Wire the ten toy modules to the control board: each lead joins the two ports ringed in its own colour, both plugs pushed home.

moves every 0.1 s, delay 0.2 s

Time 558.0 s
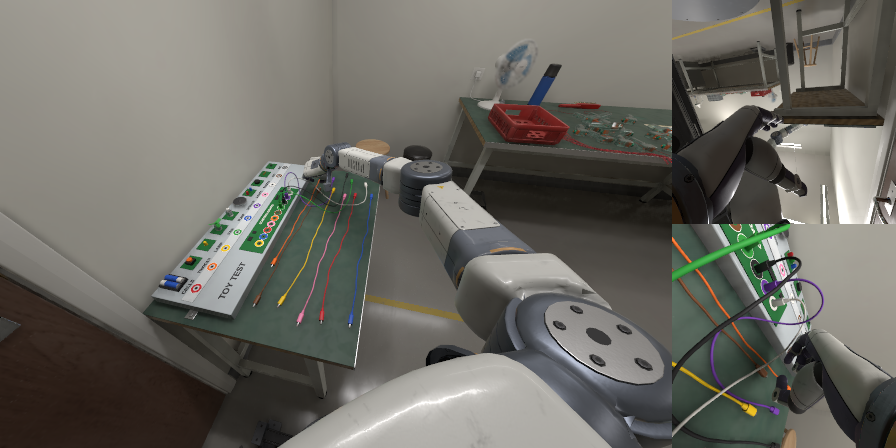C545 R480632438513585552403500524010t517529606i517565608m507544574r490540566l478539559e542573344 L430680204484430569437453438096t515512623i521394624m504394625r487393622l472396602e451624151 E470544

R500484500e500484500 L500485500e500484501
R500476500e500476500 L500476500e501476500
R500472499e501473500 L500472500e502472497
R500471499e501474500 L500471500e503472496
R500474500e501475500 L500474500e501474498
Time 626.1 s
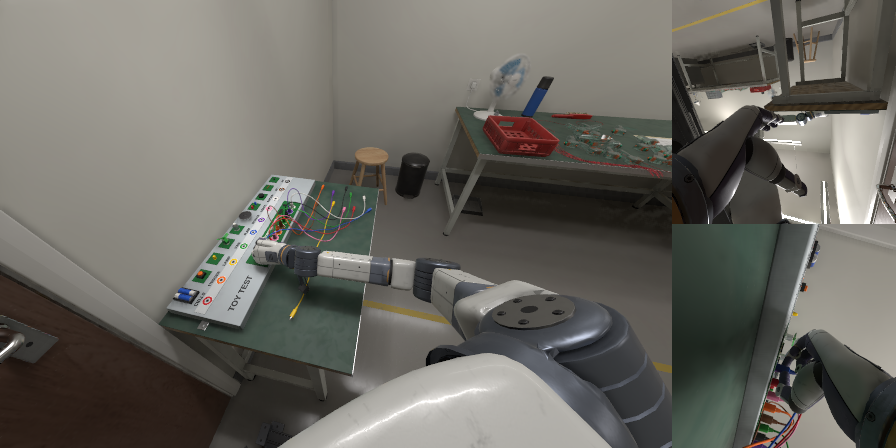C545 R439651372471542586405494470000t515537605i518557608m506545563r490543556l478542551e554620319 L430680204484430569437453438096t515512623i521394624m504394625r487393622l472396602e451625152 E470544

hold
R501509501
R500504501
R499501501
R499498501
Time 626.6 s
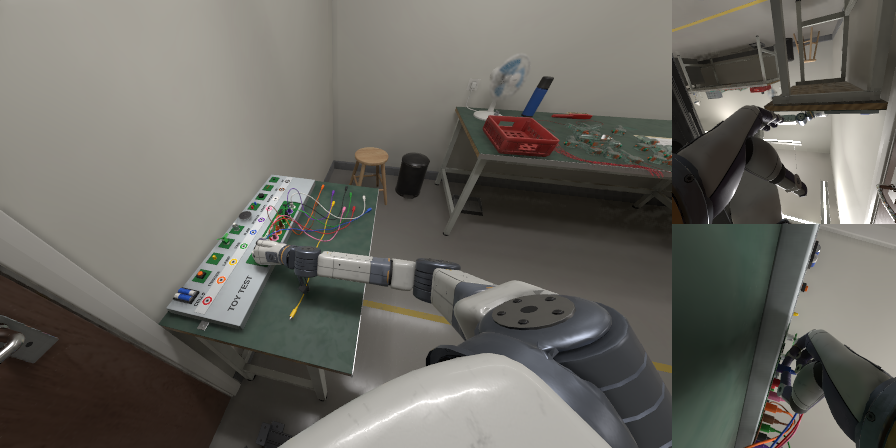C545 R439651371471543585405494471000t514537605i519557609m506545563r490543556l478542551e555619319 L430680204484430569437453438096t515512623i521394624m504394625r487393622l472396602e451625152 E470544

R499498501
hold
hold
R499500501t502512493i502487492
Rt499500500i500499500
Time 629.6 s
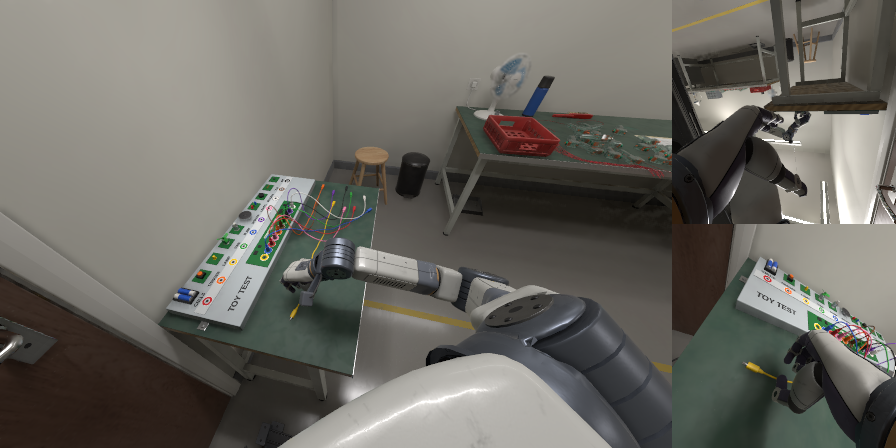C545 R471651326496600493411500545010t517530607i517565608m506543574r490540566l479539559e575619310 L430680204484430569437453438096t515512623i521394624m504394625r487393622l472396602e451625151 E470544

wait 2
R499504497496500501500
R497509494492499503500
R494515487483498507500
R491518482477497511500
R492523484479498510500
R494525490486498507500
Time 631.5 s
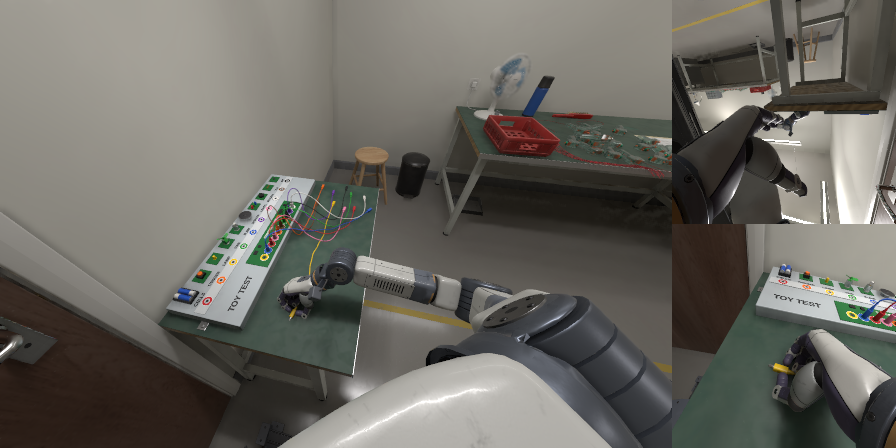C545 R466662318482590461409500542003t518534606i518560608m506543574r490540566l479539559e577622305 L430680204484430569437453438096t515512623i521394624m504394625r487393622l472396602e451625151 E470544

Rt500499499i500499499
Rt500504498i500496497m500500498r500501498l500501498
Rt501508496i501494496m500500497r500500497l501500497
Rt501508497m500500497r500500497l501500497
Rt501508497i502492497m500500497r500500497l501501498
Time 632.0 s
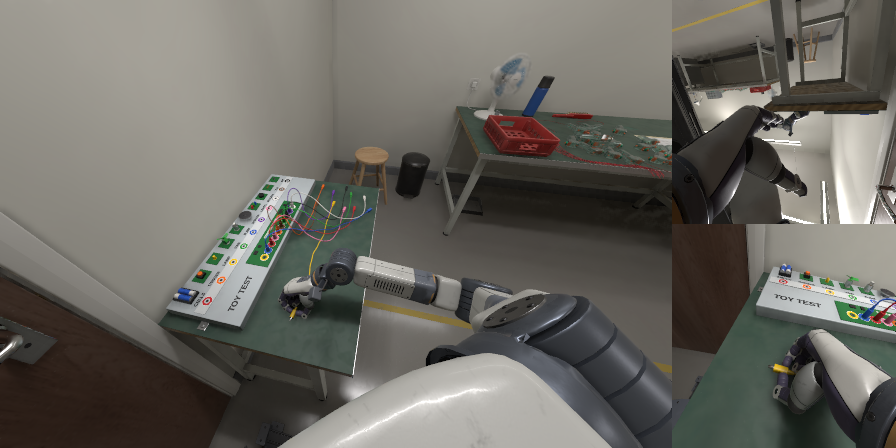C545 R467663318482590461409500542001t518534605i519556607m506544573r490540565l479539558e577622305 L430680204484430569437453438096t515512623i521394624m504394625r487393622l472396602e451625151 E470544

Ri501492497m500500497r500500497l501500498
Rm500500497r500500497l500500498
Rt501508496i501492496m500500497r500500497l500500498
hold
Rm500500497r500501498l500501498 L500499500
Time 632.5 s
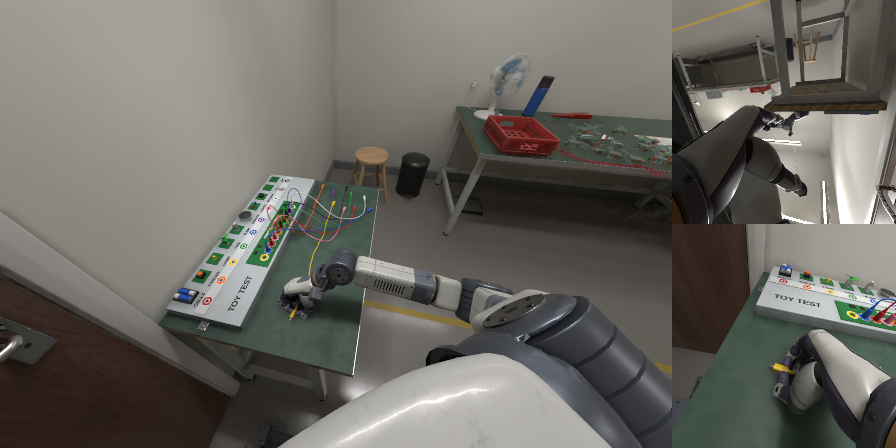C545 R467663318482590461409500542000t518535606i519556607m506544568r490540560l479540554e577622305 L430680204484430569437453438096t515512623i521394624m504394625r487393622l472396602e451625151 E470544

R500497500e501494502 L500495500e500495500
R500488500e501486502 L500487500e500487500
R500478500t501507497i501493497m500501498r500501498l500501499e500478501 L500478500e501479499
R500472500t500504498i500496498e500475501 L500473500e502473497
R500471500t500503499i500497498r500501499e500475501 L500472500e502473496
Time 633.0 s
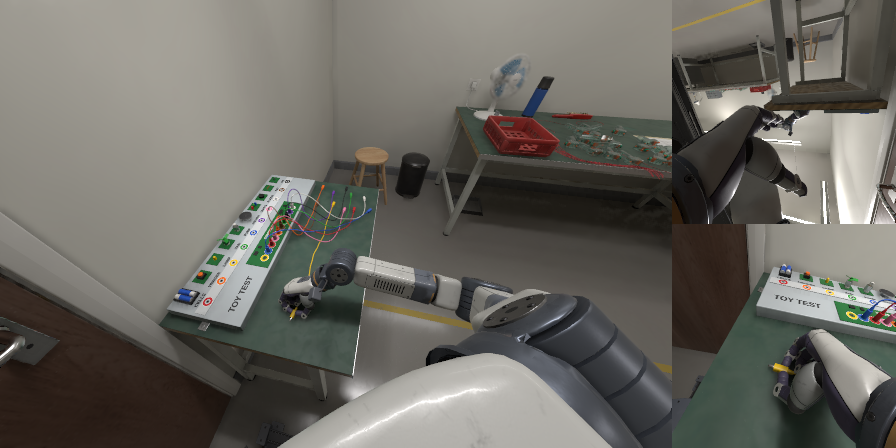C545 R467663317483591461409500542000t518535606i519556608m506544564r490541558l479541552e577621305 L430680203484430569437453438096t515512623i521394624m504394625r487393622l472396602e452623151 E470544

R500474500r499502500e500476501 L500474500e501475498
R500477500e500477500 L500477500e500477500
R500482500m500500501r500501500e500478499 L500482500e497481504
R500490500e500485498 L500490500e496489506
hold
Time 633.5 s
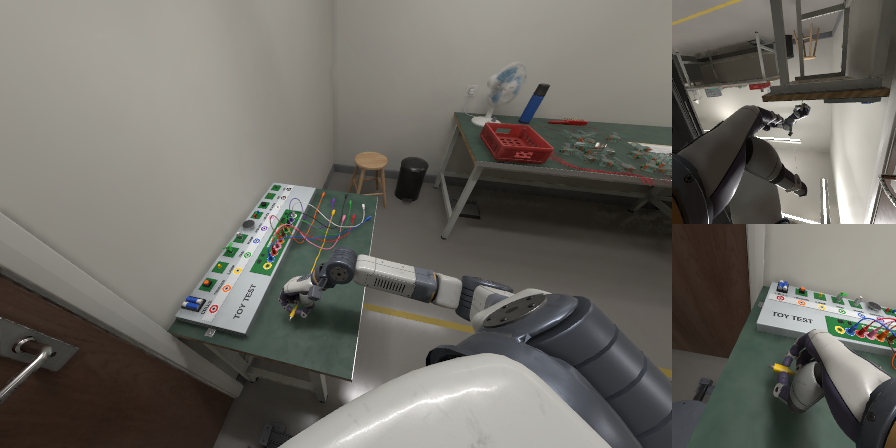C545 R467661317483591461409500542001t518535606i519556608m506545563r490543556l478541551e577622306 L430678203484430570437453438096t515512623i521394624m504394625r487393622l472396602e452623150 E470544

hold
hold
hold
hold
R499497501 L500500500
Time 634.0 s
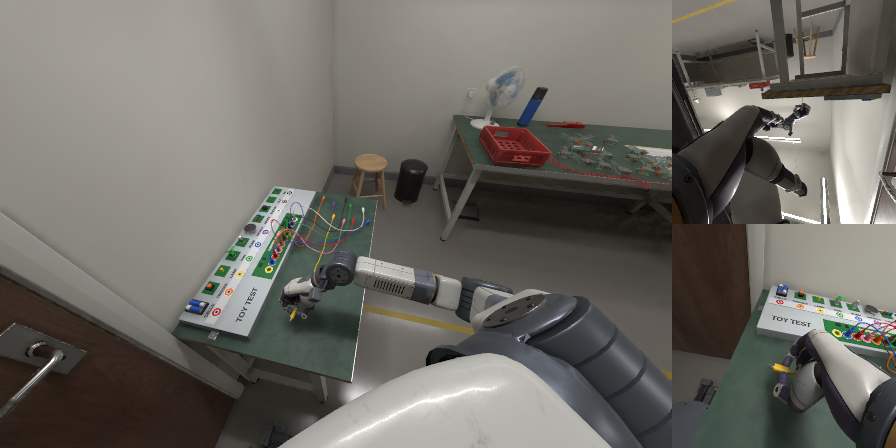C545 R467663317483591461409500542001t518535606i519556608m506545564r490543556l478541551e577622305 L430680203484430569437453438096t515512623i521394624m504394625r487393622l472396602e451625151 E470544

R498493503502500500500
R492483511509498499500
R486475520518496497500
R478472529530493495500t501504498i501496498
R474476534538492494500
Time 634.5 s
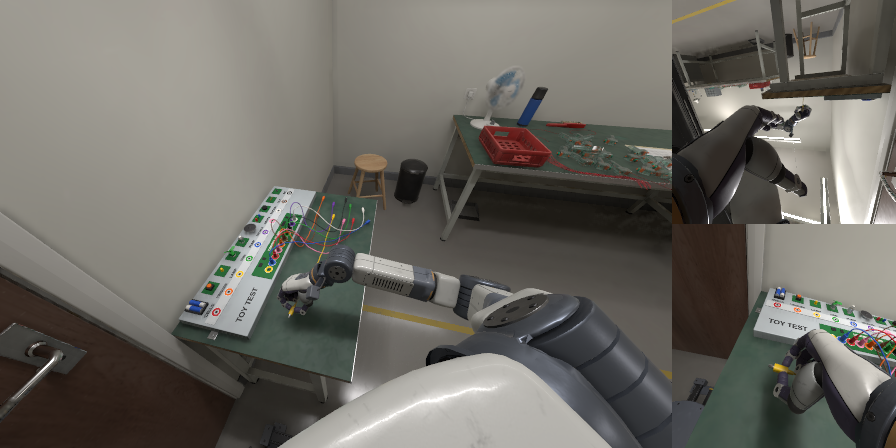C545 R464658322485594471408497539001t518535606i519556608m506545564r490543556l478541551e574621309 L430680204484430569437453438096t515512623i521394624m504394625r487393622l472396602e451624151 E470544

R472481537543491493500
R472487537544491493500
R472492537544491493500t500505498i500495498m500500499
R472497537544491493500t500506497
R473503537544491493500t500507497i501494497
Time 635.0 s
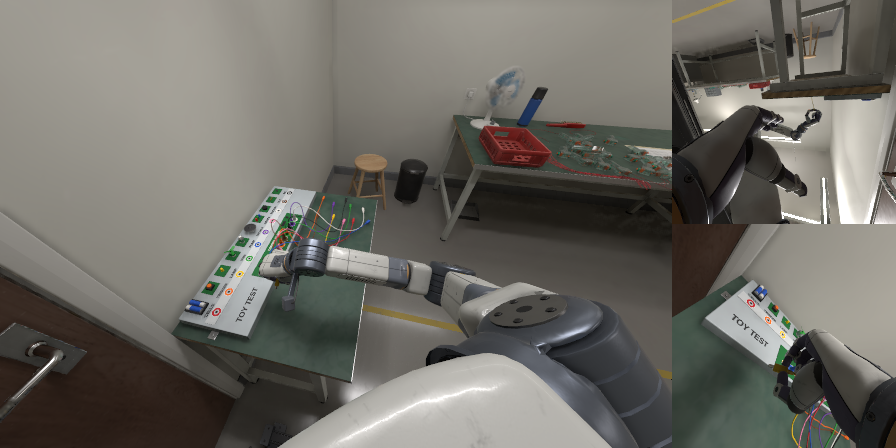C545 R452649342496593536403488520001t518535606i519556608m506545563r490543556l478541551e559621316 L430680204484430569437453438096t515512623i521394624m504394625r487393622l472396602e451624151 E470544

R473509536543491494500t501508497i502493496
R476518534539491494500t501509496i502492495
R479525529533492495500
R486529519521495497500t501509496i501490495r500500499
R492528510510497499500
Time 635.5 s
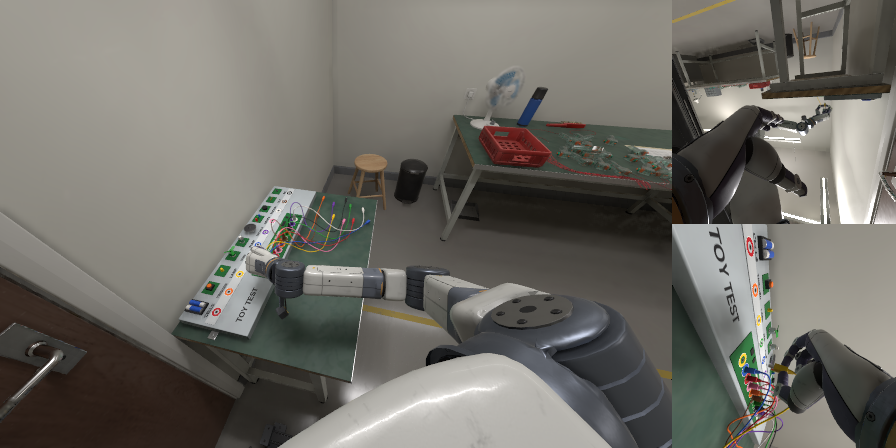C545 R440653361496551586400493499000t518535606i520556608m506545563r490543556l478541551e548624314 L430680204484430569437453438096t515512623i521394624m504394625r487393622l472396602e451624151 E470544

R497520504
R500511502t501507497i501493496
R500505500500500500500t500504498i500496498
Rt501504498
R500501500
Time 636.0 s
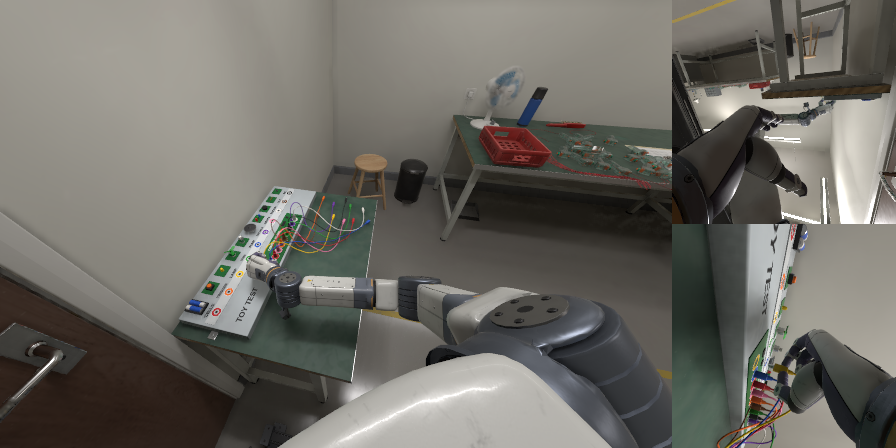C545 R437660364494544590400495496000t518535606i519556608m506545563r490543556l478541551e545627311 L430680204484430569437453438096t515512623i521394624m504394625r487393622l472396602e451624151 E470544

Rm500500501
hold
hold
R501503500500501500500t500505498i501495497r500500501
R501506501t501508496i502492495e499500500
R501508500t501509496
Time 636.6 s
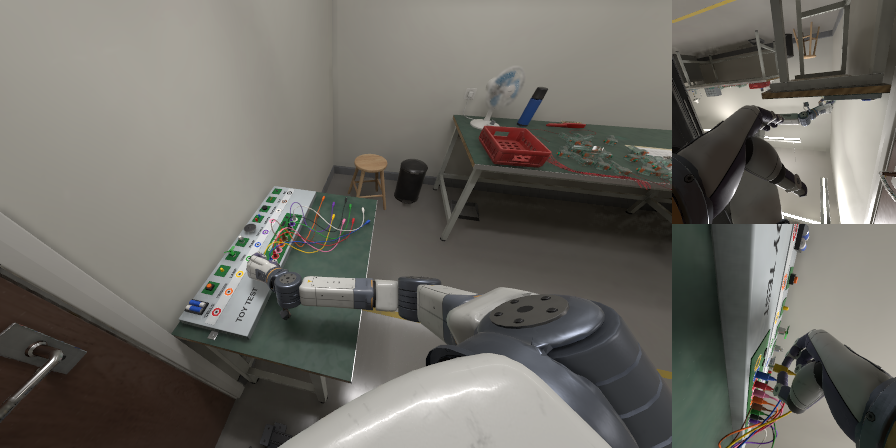C545 R437661364494544590400495496001t518535606i518556608m506545564r490543556l478541551e545627311 L430680204484430569437453438096t515512623i521394624m504394625r487393622l472396602e451624151 E470544

R500507501m500500499r499500499
R500508500i501491495
R500507500
R500506499
R500504499
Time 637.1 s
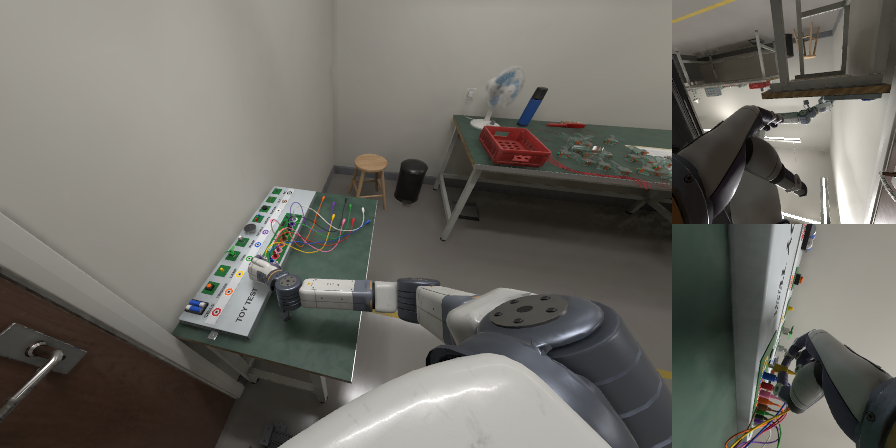C545 R438664364495544590400495497000t518535606i519556608m506545563r490543556l478541551e544628310 L430680204484430569437453438096t515512623i521394624m504394625r487393622l472396602e451624151 E470544

R500505500
R501506500t502511495i502490494
R501506500t502513494i503488493
Rt503514493i503486492
Rt503516491i503485490
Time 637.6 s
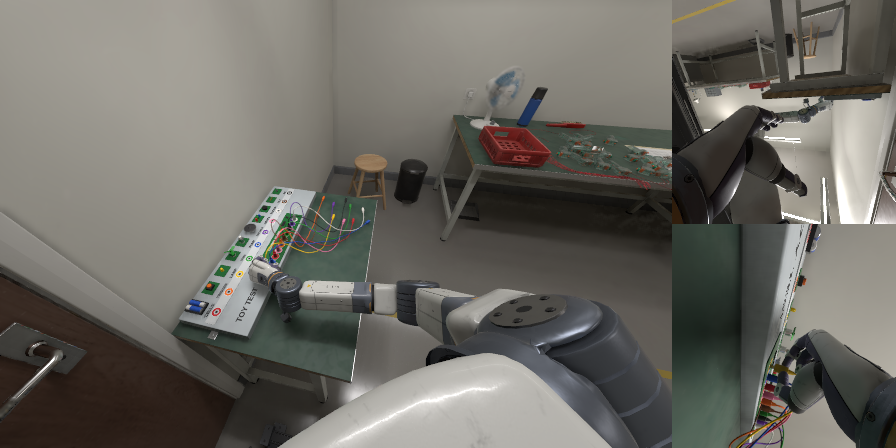C545 R438666364495543590400494497000t517535606i519556608m506545563r489543556l478541551e544628309 L430680204484430569437453438096t515512623i521394624m504394625r487393622l472396602e451625152 E470544

Rt503517490i504483489
Rt504518489i504482488
hold
R501505500t504522486i505479484
R501506500t504523485i505478483
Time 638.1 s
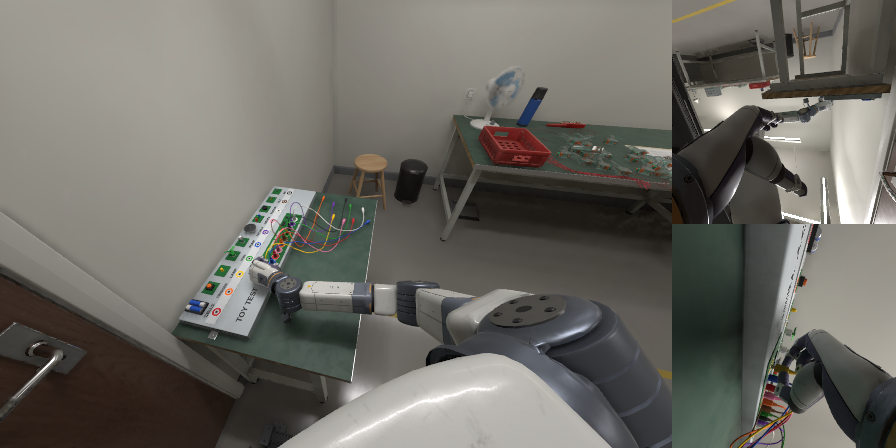C545 R438666364495543590400494497000t517536606i519556608m506545563r489543556l478541551e544628309 L430680204484430569437453438096t515512623i521394624m504394625r487393622l472396602e451625152 E470544

R501507500
R502509500
R502511500
R503512500
R503512500
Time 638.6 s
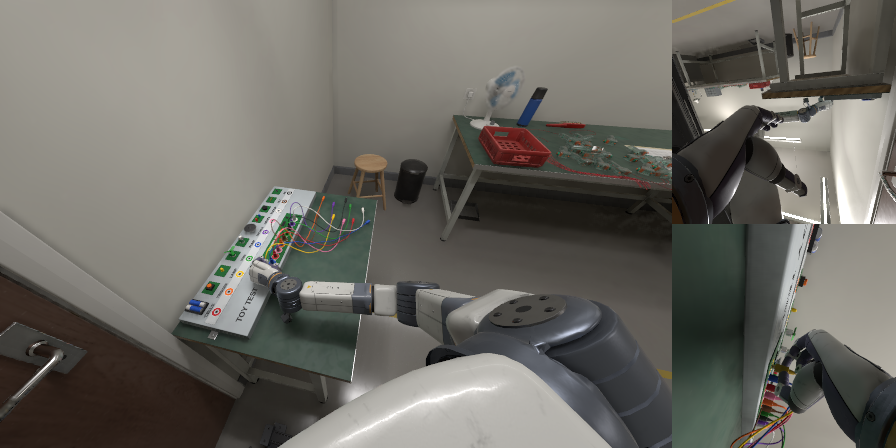C545 R438667364495543590400494497000t517536606i519556608m506545563r489543556l478541551e544629309 L430680204484430569437453438096t515512623i521394624m504394625r487393622l472396602e451625152 E470544

R503514501
R503516501
R503514501
R503514500
hold
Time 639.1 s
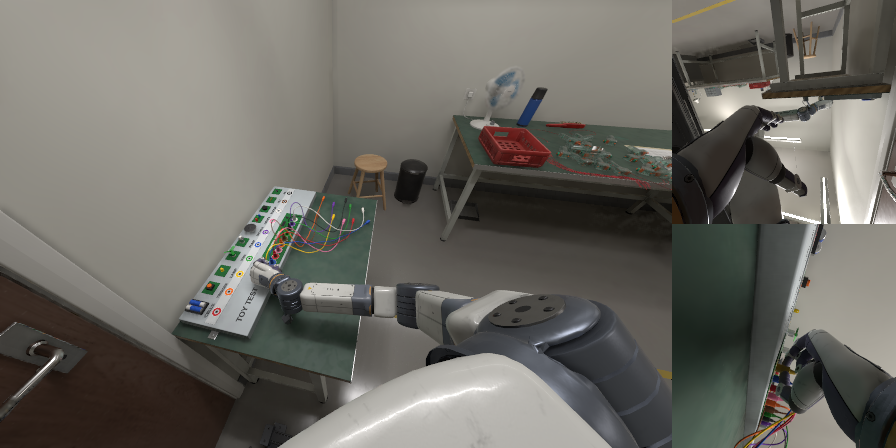C545 R438668364494543590400494497000t516537605i518557608m506545563r489543556l478541551e544629309 L430680204484430569437453438096t515512623i521394624m504394625r487393622l472396602e451625152 E470544

R503514501
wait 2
R502508500
R501503500
R500500500
R500498500
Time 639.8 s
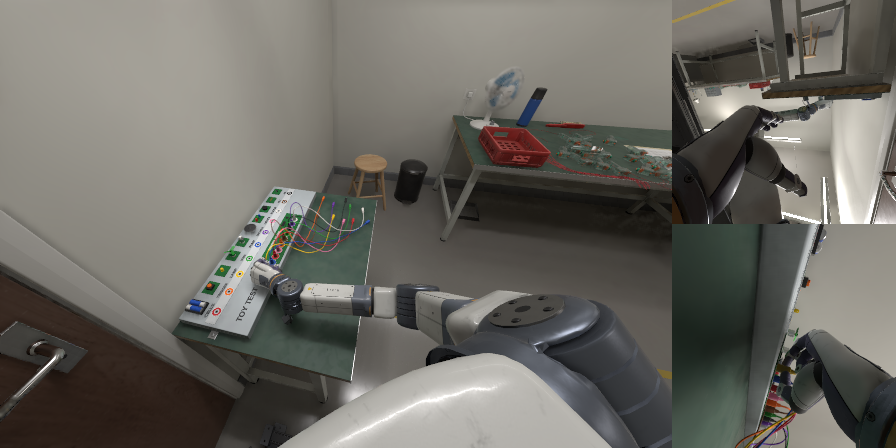C545 R438668364494543590400494497000t515537605i518557609m506545563r489543556l478541551e544629309 L430680204484430569437453438096t515512623i521394624m504394625r487393622l472396602e451625152 E470544

R500498500
hold
R500499500500500500500t503519488i504481486m500501499r500501499l500501499
Rt502515491i503484489m500501498r500501498
Rt502511494i503487492
Rt501506497i501493496m500499500r500500499
Rt500501500i501500500m500499501r500499501l500499501
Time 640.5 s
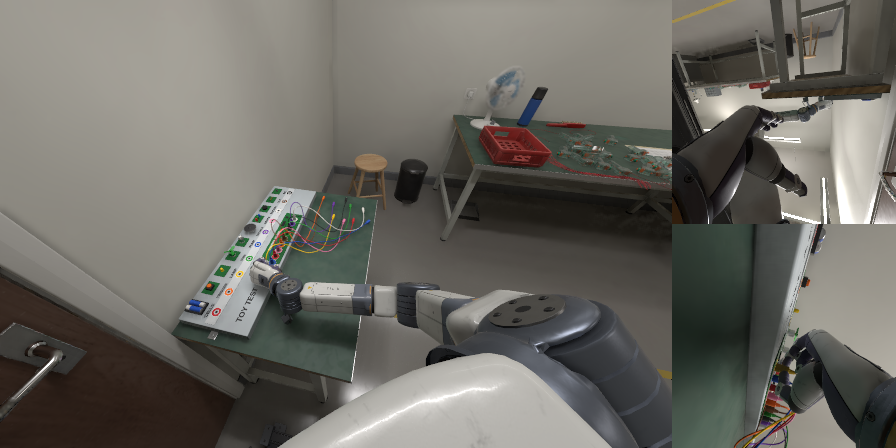C545 R438668364495544590400495497000t517536606i518556608m506546561r490544555l478542550e544629308 L430680203484430570437453438096t515512623i521394624m504394625r487393622l472396602e451624151 E470544

R500501500t500498500i500502500
Rt500496501i500504500r500500501
Rt500493500i499508499m500500503r500499502l501500501
Rt501493500m500498507r500499504l502497503
R500498500t501498500i499504499m500498507r500497505l501499504
R501495498m500499507r500499506l500499503
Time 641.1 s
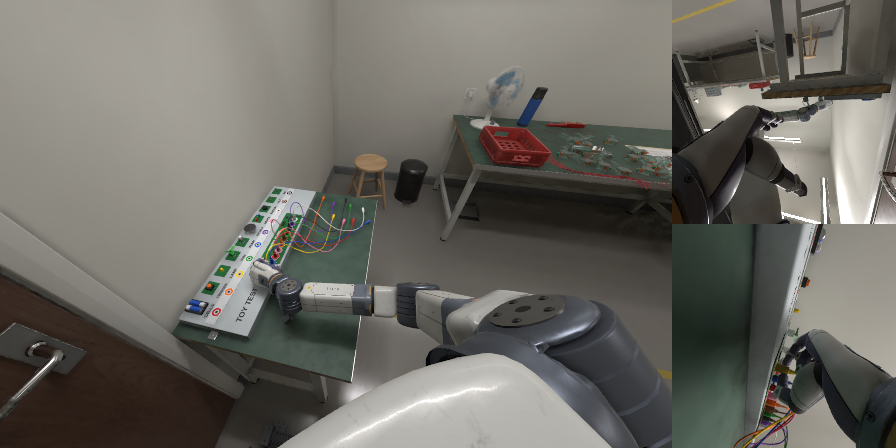C545 R438668364495544590400495497009t517530606i518563608m506544564r490542557l478541552e544629308 L430680203484430569437453438096t515512623i521394624m504394625r487393622l472396602e451624151 E470544

R503486494i500499500m500501505l500501504
R506473490m500501504r500501503
R515459487r500500502l500500502e522489513
R527450487r500500502l500500501e532484516
R540450488
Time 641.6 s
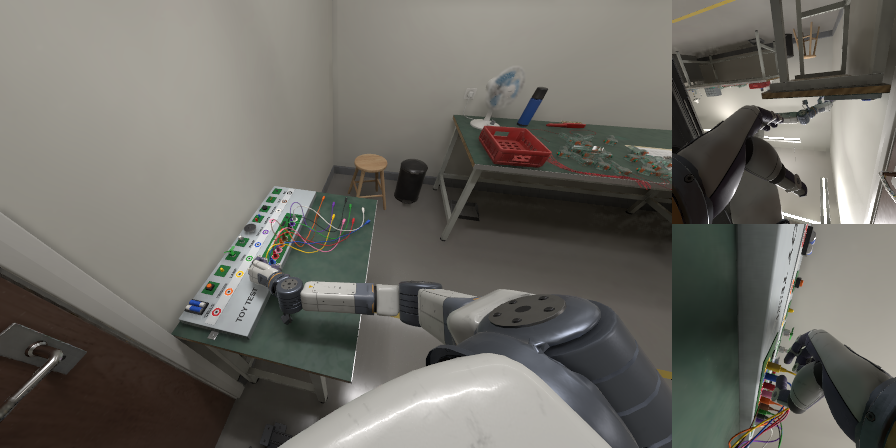C545 R440661361495544590400495497010t518529606i518565608m506543573r490541564l478540558e549627311 L430680203484430569437453438096t515512623i521394624m504394625r487393622l472396602e451624151 E470544

R550453490r500500501l501500501
R557463491
R562470493
R562480493l500499501
R557489495500501500500
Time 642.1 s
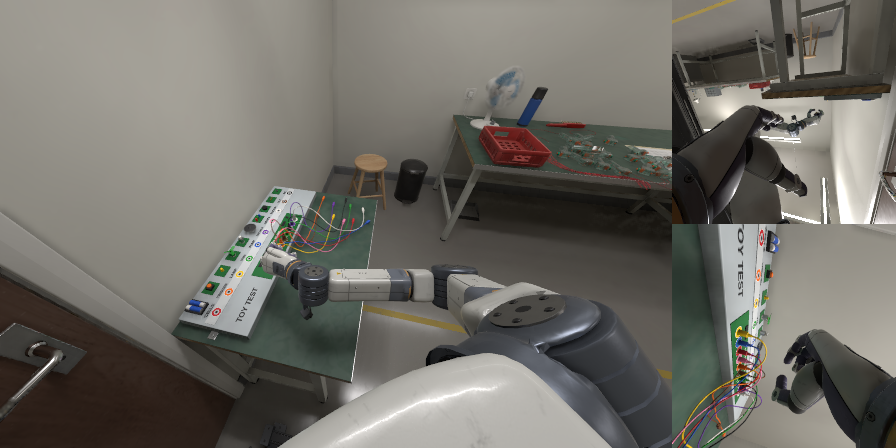C545 R461639355495544590400495497010t518529606i518565608m506543574r490541566l479540559e573617314 L430680204484430569437453438096t515512623i521394624m504394625r487393622l472396602e451625151 E470544

R546499496e544474491
R531508498e529482492
R517512498
R507510499
R502506500
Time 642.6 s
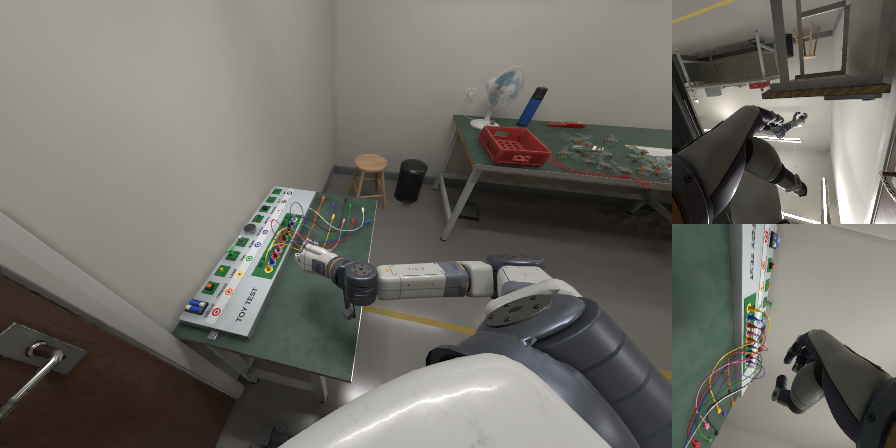C545 R483637353495544590400494497010t518529606i518565608m506543574r490541566l478539560e592606310 L430680204484430569437453438096t515512623i521394624m504394625r487393622l472396602e451624151 E470544

hold
hold
hold
B502503504
B509510517
B518520534
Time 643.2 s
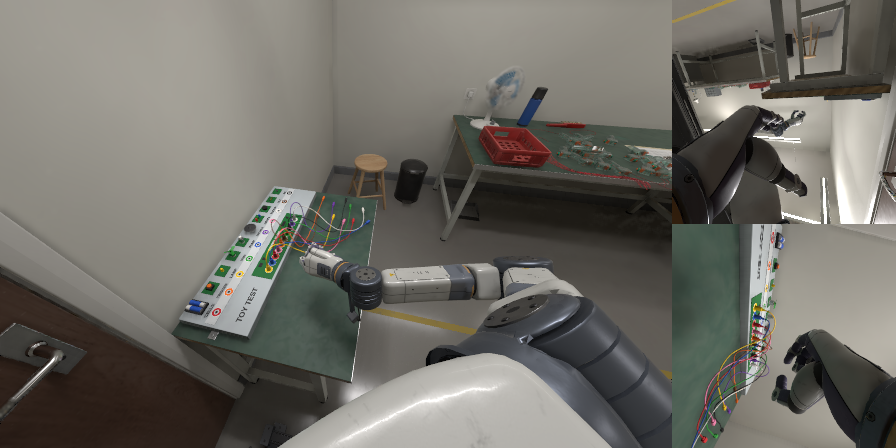C545 R484639353495544590400495497010t518529606i518565608m506543574r490541566l478539560e592607310 L430680204484430569437453438096t515512623i521394624m504394625r487393622l472396602e451625151 E470544

B528529550
B535535562
B540538568
B541535567
B538528560
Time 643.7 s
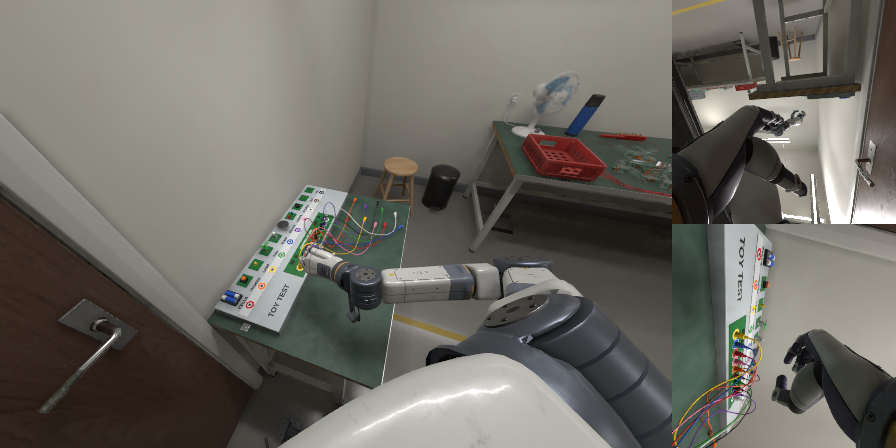C545 R484639353495544590400495497010t518529606i518565608m506543574r490541566l478539560e587607313 L430680203484430570437453438096t515512623i521394624m504394625r487393622l472396602e450625151 E470544

B531521549
B522514533
B510506515
hold
hold
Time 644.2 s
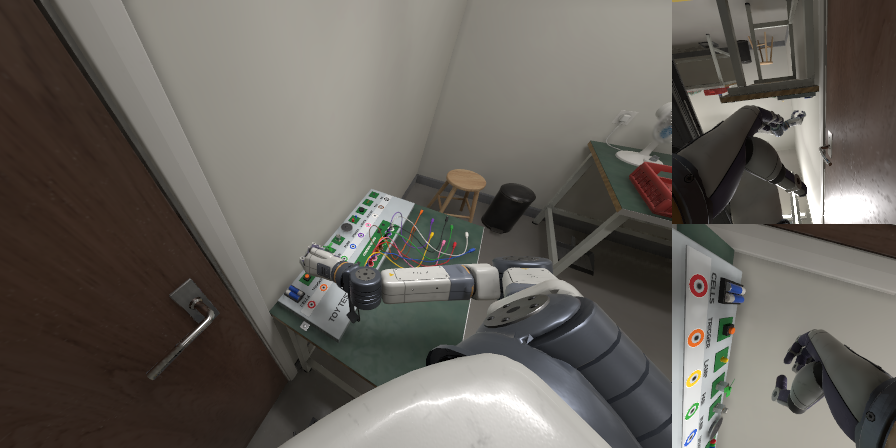C545 R485639353496544590400495498010t518529606i518565608m506543574r490541566l478539560e593607309 L430680203484430570437453438096t515512623i521394624m504394625r487393622l472396602e452624151 E470544

hold
hold
R498501501
hold
hold
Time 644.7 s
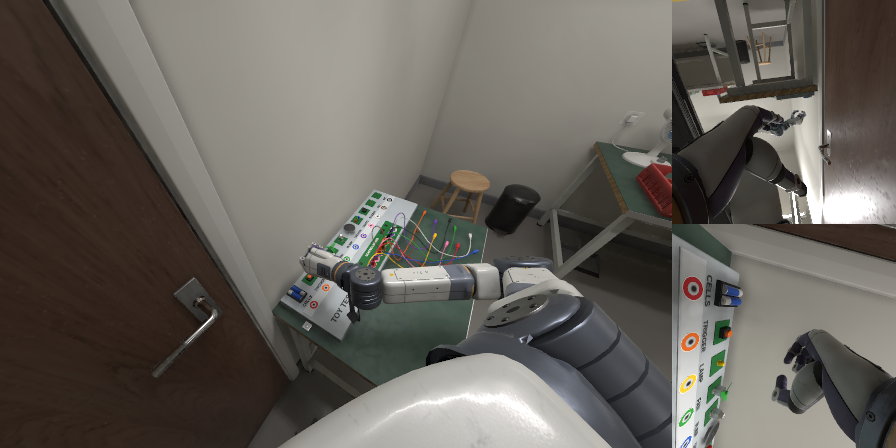C545 R484639353495544590400495497010t518529606i518565608m506543574r490541566l478539560e593607309 L430680203484430570437453438096t515512623i521394624m504394625r487393622l472396602e451625151 E470544

hold
R500503500 L500503500
R499507500e500507500 L500507500e500507500
R500509500e500510500 L500509500e501509499
hold
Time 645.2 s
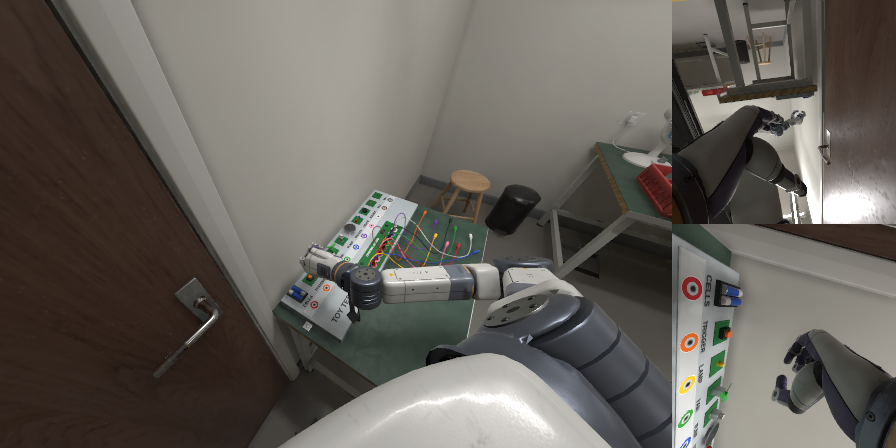C545 R484640353495544590400495497010t518529606i518565608m506543574r490541566l478539560e593607309 L430681203484430570437453438096t515512623i521394624m504394625r487393622l472396602e451625152 E470544

L500501500
hold
hold
hold
E492501
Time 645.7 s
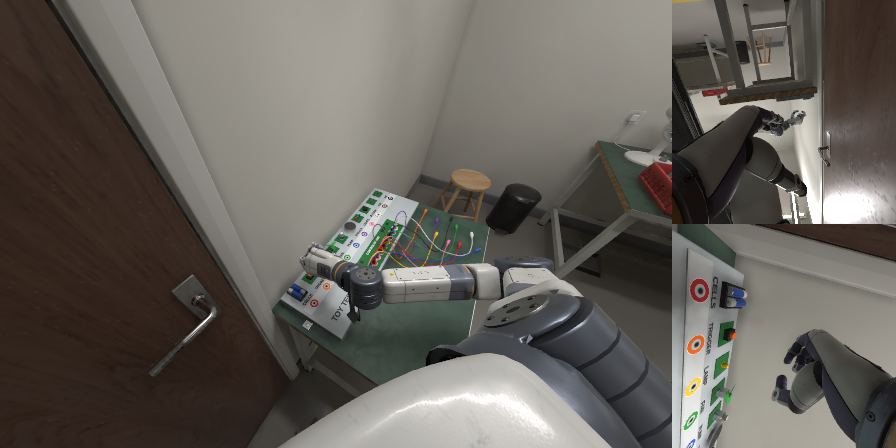C545 R485639353495544590400495497010t518529606i518565608m506543574r490541566l478539560e593607309 L430680203484430569437453438096t515512623i521394624m504394625r487393622l472396602e451625151 E470544

E468505
E438509
E415513
E411513
E430511
hold
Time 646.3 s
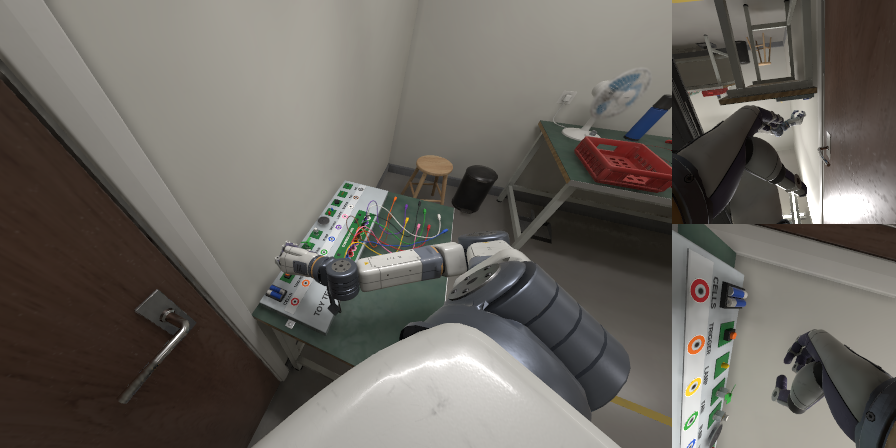C547 R454638346473544586404495473010t518529606i518565608m506543574r490541566l478539560e570606331 L438679188467430563455453424096t515512623i521394624m504394625r487393622l472396602e472624143 E456547

hold
hold
hold
hold
hold
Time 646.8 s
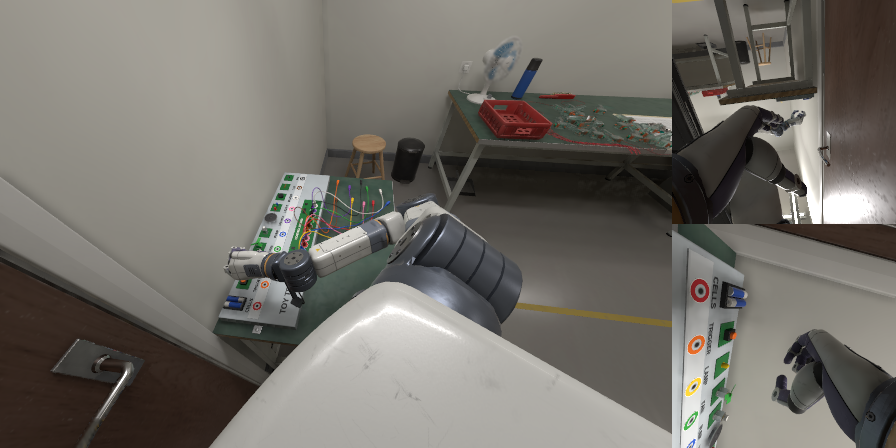C549 R432637336457544579411495455010t518529606i518565608m506543574r490541566l478539560e549605343 L447679178456430556470453417096t515512623i521394624m504394625r487393622l472396602e488623140 E445548

hold
R500500501
R500501504500501499500
R501502510501502498500
R502502518501504497500e502502498
R503503526501506496500e504503496
R505504533501508495500e504504496
R508505541501510494500e504502497
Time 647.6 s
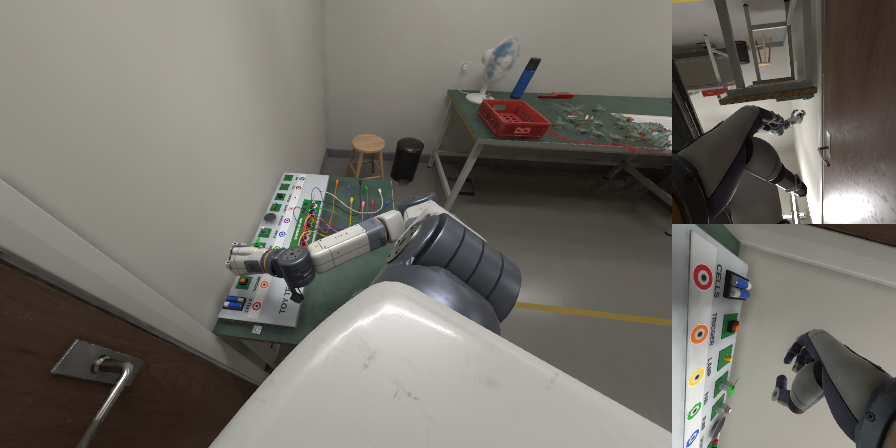C549 R433638343463545581409498459010t518529606i518565608m506543574r490541566l478539560e549605343 L447679178456430556470453417096t515512623i521394624m504394625r487393622l472396602e488623140 E445548

R512506547501511492500e506503496
R517505552500513491500e507503495
R522505556499513491500e508503494
R527505560498514490500e509503494
R533506561496514490500e509503494
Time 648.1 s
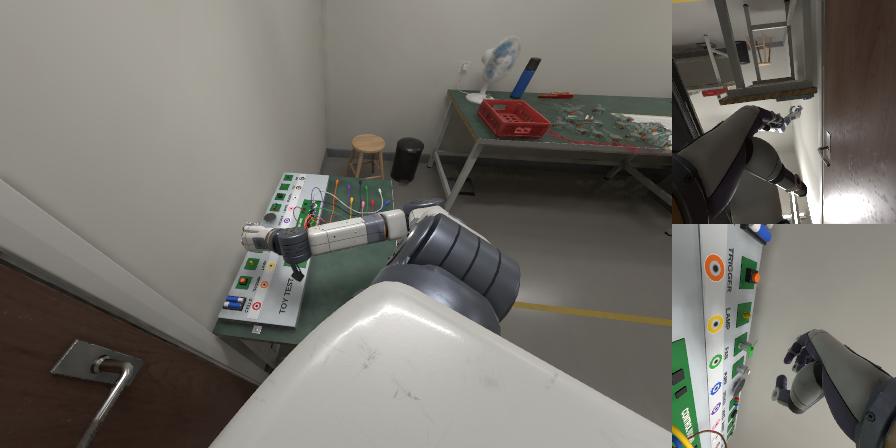C549 R441641366485548587403511477010t518529606i518565608m506543574r490541566l478539560e552607341 L447679178456430556470453417096t515512623i521394624m504394625r487393622l472396602e488623140 E445548

R539505562494515490500e510503493
R545504560493515491500e511502493
R550503557491514492500e512502492
R555502554490513493500e513502492
R558501550489512495500e513501492
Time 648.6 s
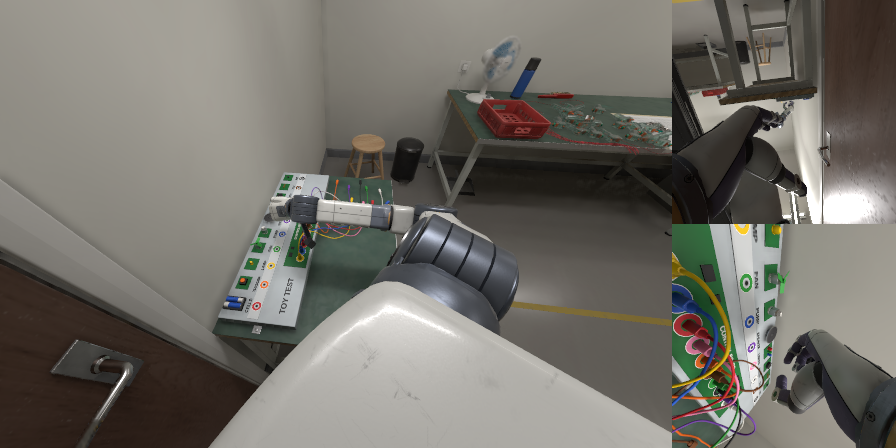C549 R462644395513557581403525498010t518529606i518565608m506543574r490541566l478539560e557607338 L447679178456430556470453417096t515512623i521394624m504394625r487393622l472396602e488623140 E445548

R559499545488510497500e513501491
R561497540488509500500e513500491
R560495534488508502500e514500491
R560493530489507504500e514499492
R558490526490506506500e513498492
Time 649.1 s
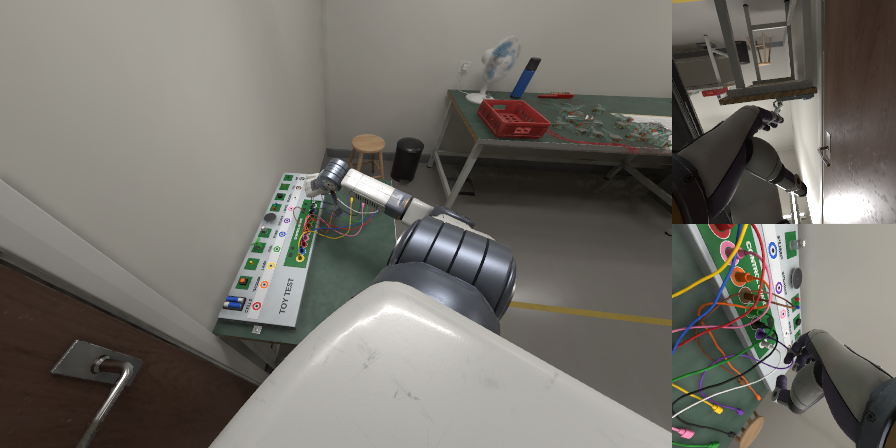C549 R491644415527571565405529509010t518529606i518564608m506543574r490541566l478539560e564607334 L447679178456430556470453417096t515512623i521394624m504394625r487393622l472396602e488623140 E445548

R555488522492505508500e513498492
R551487518494504509500e512498492
R547486515496503509500e511498493
R544485513497503510500
R539485510498502509500
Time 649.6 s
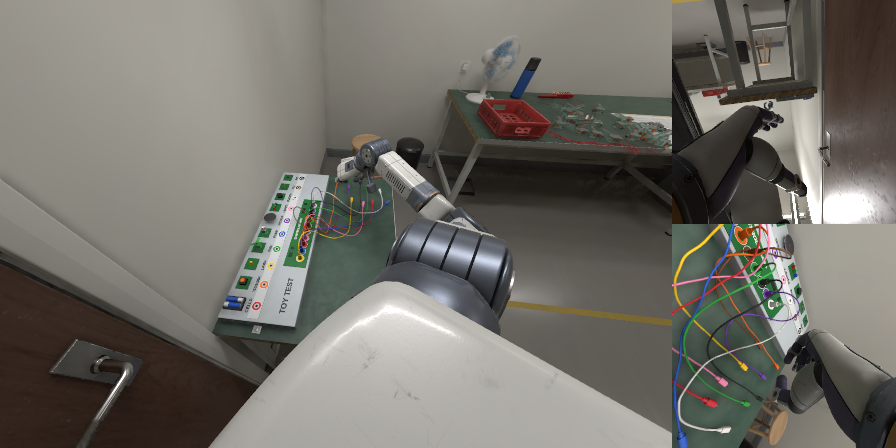C549 R517639425521582553402517513010t518529606i518565608m506543574r490541566l478539560e570607330 L447679178456430556470453417096t515512623i521394624m504394625r487393622l472396602e488623140 E445548

R534486508499501508500
R529487507500501507500
R523489505501501506500e507497496
R518491504501501505500e507497496
R512494502501501503500
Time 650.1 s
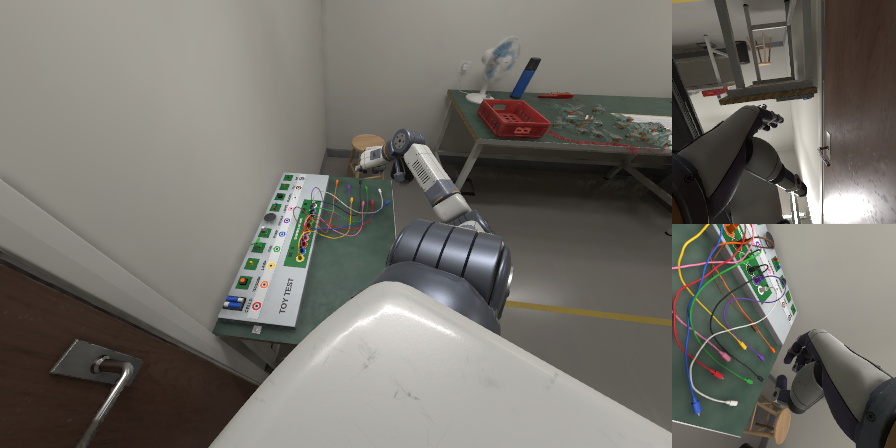C549 R533632428510585552401503515010t518529606i518565608m506543574r490541566l478539560e574606327 L447679178456430556470453417096t515512623i521394624m504394625r487393622l472396602e488623140 E445548

R506497501
hold
R500499501500500500500
hold
R500500500
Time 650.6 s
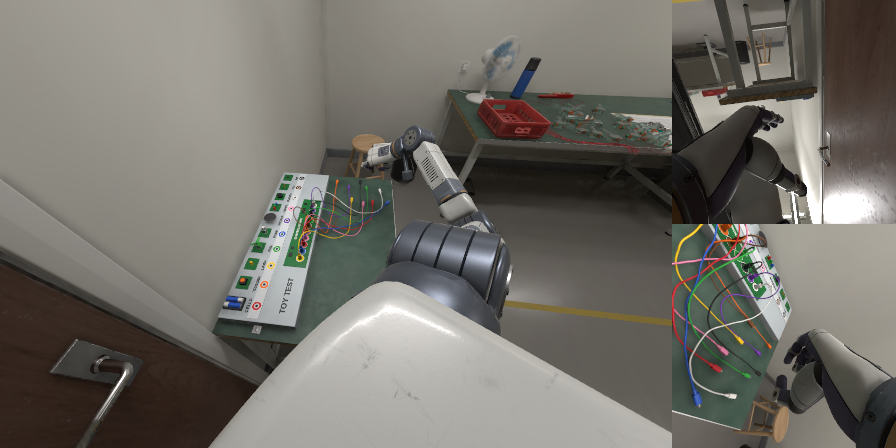C549 R536630429508585552401500515010t518529606i518565608m506543574r490541566l478539560e575605327 L447679178456430556470453417096t515512623i521394624m504394625r487393622l472396602e489623140 E445548

hold
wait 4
R501496500
R503494501499502501500
R516497503494512503500
R530507505489524505500
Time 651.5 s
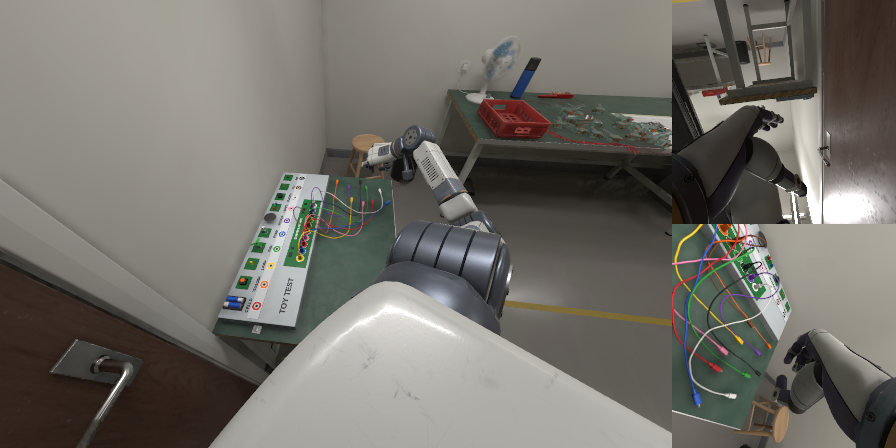C549 R536629429508585552401500516010t518529606i518564608m506543574r490541566l478539560e575605327 L447679178456430556470453417096t515512623i521394624m504394625r487393622l472396602e489623140 E445548

R538529507485531507500
R538550507485532507500
R530563506488526505500
R521563504492518503500
R512554502496510502500
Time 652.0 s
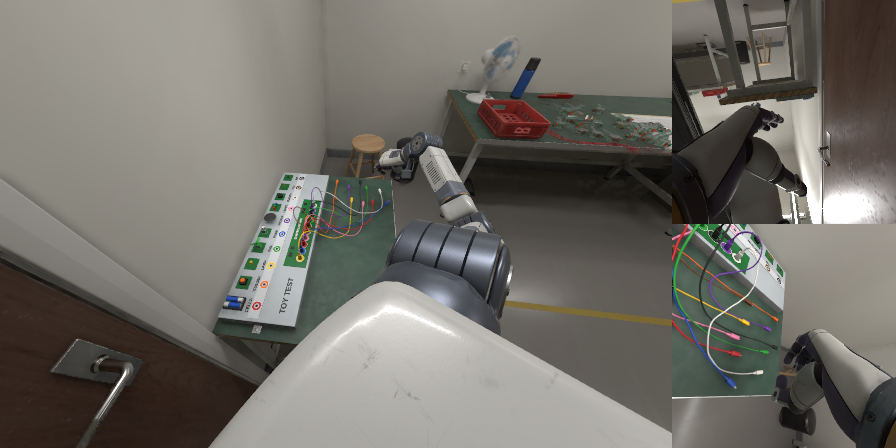C549 R551642431516594529416498554010t518529606i518564608m506543574r490541566l478539560e574606327 L447679178456430556470453417096t515512623i521394624m504394625r487393622l472396602e488623140 E445548

R506542500
R502525500500501500500
R500513500
hold
hold
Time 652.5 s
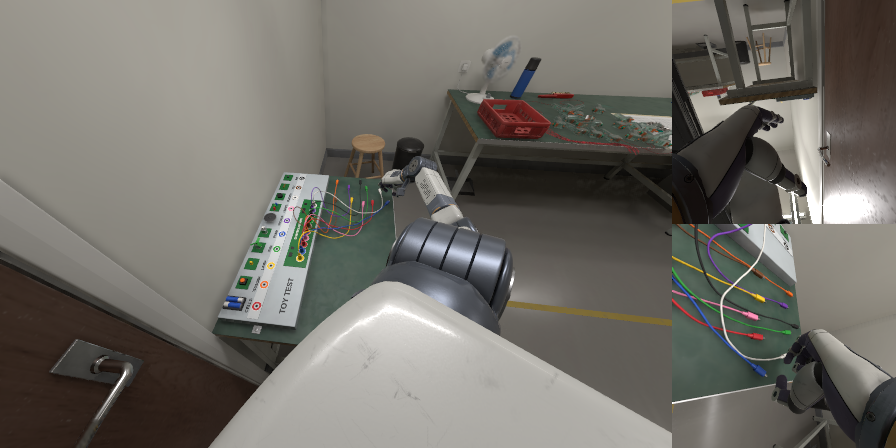C549 R555663431517596521423499564010t518529606i518564608m506543574r490541566l478539560e569611327 L447679178456430556470453417096t515512623i521394624m504394625r487393622l472396602e488623140 E445548

hold
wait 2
R500503500503500498500
R499507499507500495500
R498510497515501490500
R497511496523501486500
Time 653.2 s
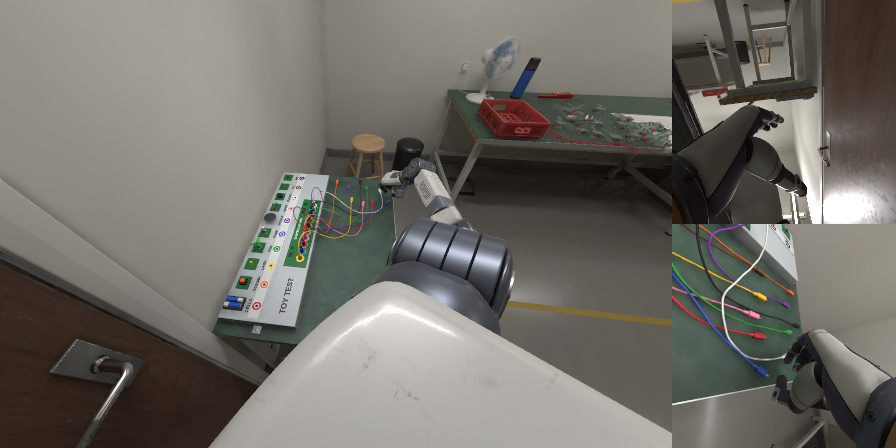C549 R555665431520595525423499564010t518529606i518564608m506543574r490541566l478539560e569612325 L447679178456430556470453417096t515512623i521394624m504394625r487393622l472396602e489623140 E445548

R496512494530501482500
R495513494532501480500
R495518495526501484500
R496522497516501490500
R499519499507500495500
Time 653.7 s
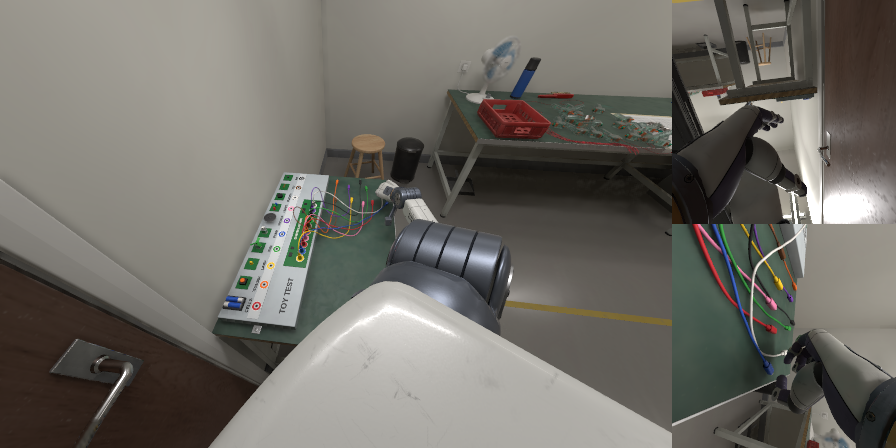C549 R554670430543567560424492564010t518529606i518564608m506543574r490541566l478539560e564626307 L447679178456430556470453417096t515512623i521394624m504394625r487393622l472396602e489623140 E445548

R500511499
R501503500501500500500
hold
hold
R500502500
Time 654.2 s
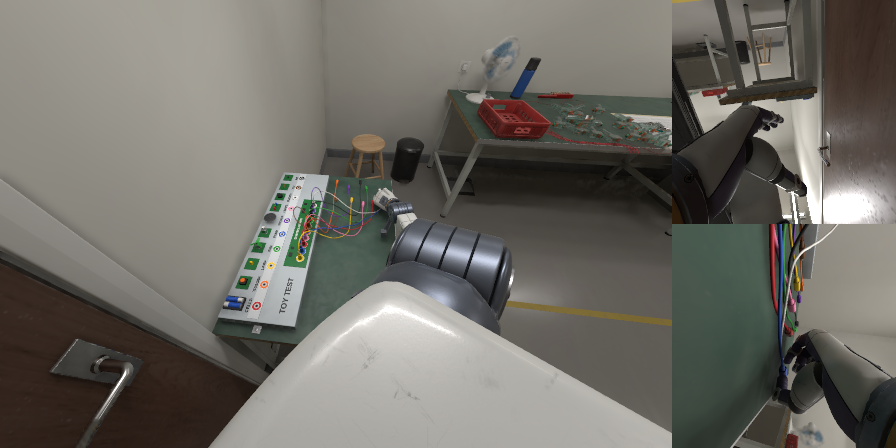C549 R554674430546561564423491564009t517530606i518565608m506543574r490541566l478539560e561629306 L447679178456430556470453417096t515512623i521394624m504394625r487393622l472396602e489623140 E445548

hold
Rt501504501i500495500
hold
Rt501504500i501495500
Ri501494500
Rt501502500
Rt501498500
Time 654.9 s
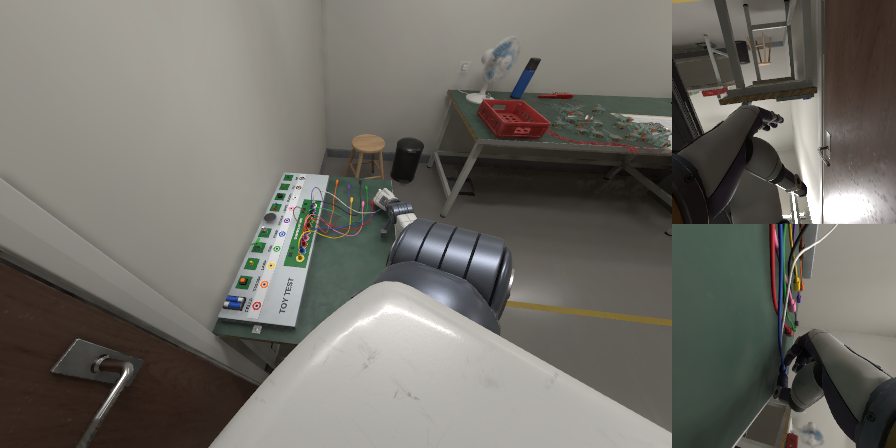C549 R554674430546561564423491564004t517533607i518561608m506543574r490541566l478539560e561629306 L447679178456430556470453417096t515512623i521394624m504394625r487393622l472396602e489623140 E445548

Rt501501499i501496497
Rt501505497i502492495m500500497r500500497l501500498
Rt501509496i502489494
Rm500500497r500500497l501501497
R501500499m500500497r500500497
